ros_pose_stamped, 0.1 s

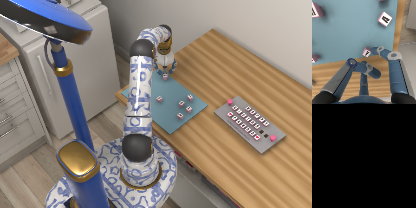R 510 358 54, 0 0 -100, 66 76 0, 39, tips 0 29 102, 23 13 146, -24 13 146. Base. Camera -415 -717 1513, 40 50 -76, 75 -66 -5
pose: {position: {x: 0.5105, y: 0.3578, z: 0.0541}, orientation: {x: 0.350, y: 0.937, z: -0.001, w: 0.001}}
gripper: {position: 0.0390}
thumb: {thumb_x: 0.0000, thumb_y: 0.0287, thumb_z: 0.1022}
index: {index_x: 0.0232, index_y: 0.0134, index_z: 0.1464}
middle: {middle_x: -0.0236, middle_y: 0.0133, middle_z: 0.1462}
base: {forward: 0.0000, left: 0.0000, turn_left: 0.000}

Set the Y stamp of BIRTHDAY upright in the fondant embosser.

pose: {position: {x: 0.5106, y: 0.3580, z: 0.0488}, orientation: {x: 0.350, y: 0.937, z: -0.001, w: 0.001}}
gripper: {position: 0.0394}
thumb: {thumb_x: 0.0000, thumb_y: 0.0282, thumb_z: 0.1015}
index: {index_x: 0.0237, index_y: 0.0137, index_z: 0.1466}
middle: {middle_x: -0.0237, middle_y: 0.0130, middle_z: 0.1459}
base: {forward: 0.0001, left: 0.0000, turn_left: 0.000}
